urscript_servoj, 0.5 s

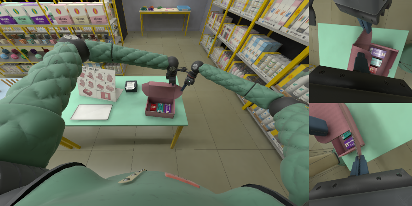R joints 65 41 -75 89 94 -82 -28, 806 -161 188, -21 35 -91, 92 -24 -30, 2. L joints 91 24 -105 100 74 -62 -10, 796 -74 253, 26 -18 -95, -97 -1 -26, 0. Torso joints 815. Base. Head 6 50. Camera 142 6 789, 63 7 -77, 10 -99 0
servoj([1.1365, 0.7109, -1.3015, 1.5579, 1.6480, -1.4291, -0.4947]) # right
rq_move(250) # right
servoj([1.5867, 0.4104, -1.8312, 1.7410, 1.2949, -1.0849, -0.1667]) # left
rq_move(255) # left
set_torso([0.815])
set_base([0.000, 0.000, 0.0000])
set_head([0.1032, 0.8714])

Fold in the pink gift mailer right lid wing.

servoj([1.1313, 0.7124, -1.2971, 1.5621, 1.6412, -1.4247, -0.4864]) # right
rq_move(255) # right
servoj([1.6113, 0.4253, -1.7774, 1.6706, 1.5529, -1.1781, -0.3424]) # left
rq_move(220) # left
set_torso([0.818])
set_base([0.000, 0.000, -0.0002])
